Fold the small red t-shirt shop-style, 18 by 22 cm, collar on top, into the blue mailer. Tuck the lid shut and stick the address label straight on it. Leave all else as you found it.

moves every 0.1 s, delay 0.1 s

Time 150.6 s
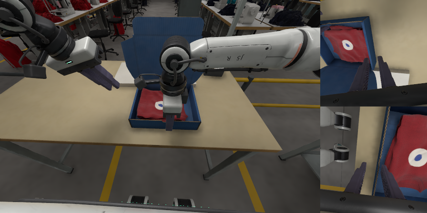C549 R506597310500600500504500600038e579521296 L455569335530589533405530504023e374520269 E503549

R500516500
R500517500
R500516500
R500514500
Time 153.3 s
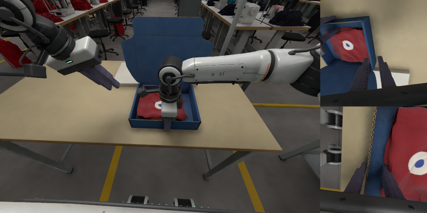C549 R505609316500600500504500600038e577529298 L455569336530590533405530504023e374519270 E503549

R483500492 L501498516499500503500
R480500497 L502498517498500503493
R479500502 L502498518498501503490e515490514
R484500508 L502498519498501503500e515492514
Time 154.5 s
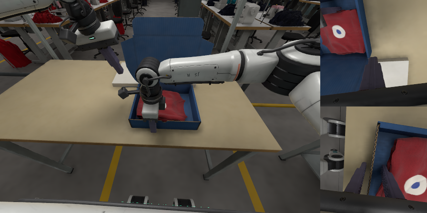C549 R490609315500600500504500600038e562530300 L457567358519595524402518504000e393513287 E503549

R477500502 L500500502
R483500507
R491500510
R497500510
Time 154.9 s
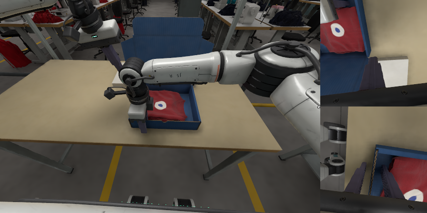C549 R481609316501600499504501600038e553531300 L457567359518596523402517504000e395513288 E503549

R499500507
R502500499
R506500492
R512500488
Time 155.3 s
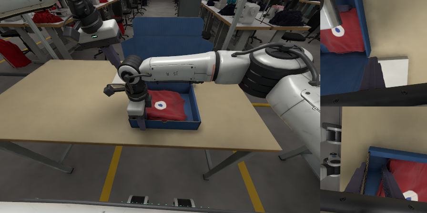C549 R480609318500600499504501600038e552531300 L457567359518596524402517504000e395513288 E503549

R518500488
R528500491
R537500493
R542500495e540493495
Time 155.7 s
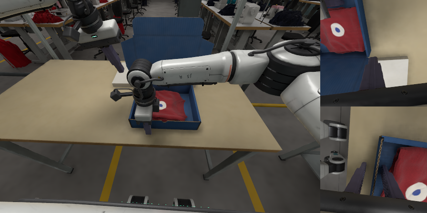C549 R488609313500600500504500600038e561530300 L457567359518595524402518504000e395513288 E503549

R544500497
R542499499
R540500500
R534500503
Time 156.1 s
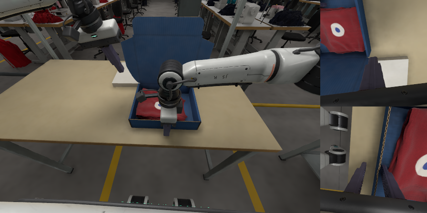C549 R507609312500600500504500600038e579528297 L457567359518595524402518504000e394513288 E503549

R527500505
R518500508
R510500510
R505500510
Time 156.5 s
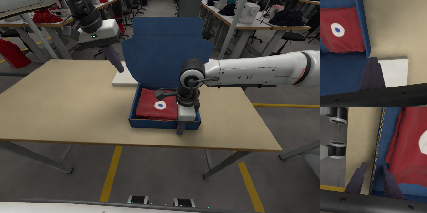C549 R519609314500600500504500600038e590528293 L457567359518595524402517504000e394513288 E503549

R501500508
R500500504
hold
hold
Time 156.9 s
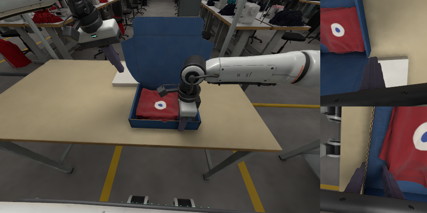C549 R520609317500600500504500600038e590528293 L457567359518596524402517504000e395513288 E503549

R499500491500500500507
R498500481500500500519
R496500478
R492500481500500500531
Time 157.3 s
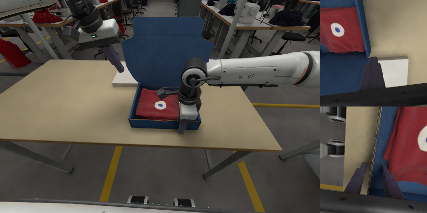C549 R520609313500600500504500600038e591528293 L457567359518596524402517504000e395513288 E503549

R486500486
R482500490500500500539
R482501493
R485501497
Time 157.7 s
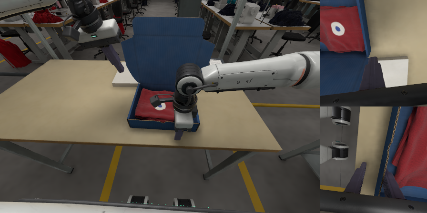C549 R515609307501600500504500600045e587528294 L457567359518596524402517504000e395513288 E503549

R491500502
R495500506
R498500510
R499500513
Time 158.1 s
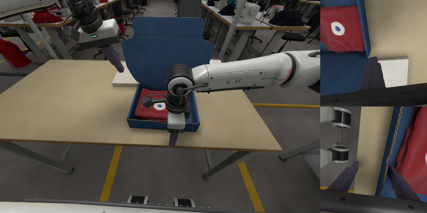C549 R510609307501600500504500600077e583528296 L457567359518596524402517504000e395513288 E503549

R500500515
R500500515e496498501
R499500514
R499500513
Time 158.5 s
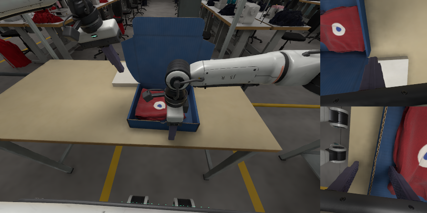C549 R510609313500600500504500600077e581528296 L457567359518596524402517504000e394513288 E503549

R499500512
R500500511
R500500506
hold
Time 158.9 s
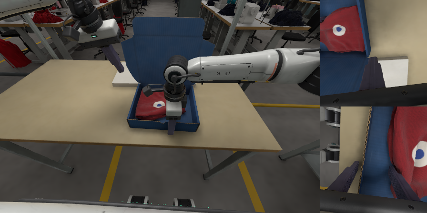C549 R509609319500600500504500600077e580529297 L457567359518596524402517504000e395513288 E503549

R499500495
R499500489
R500500485
R501500482
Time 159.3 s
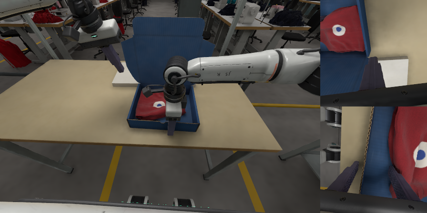C549 R509609317500600500504500600077e580528297 L457567359518596524402517504000e395513288 E503549

R500500481
R499500482
R499500487
R500498492
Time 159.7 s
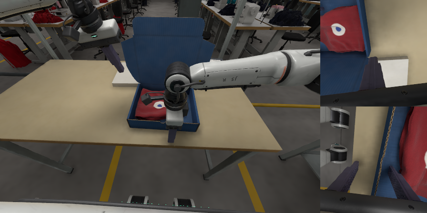C549 R509609309500600500504500600077e582528296 L457567359518596524402517504000e394513288 E503549

R499488495
R498477497
R498468500
R498463502
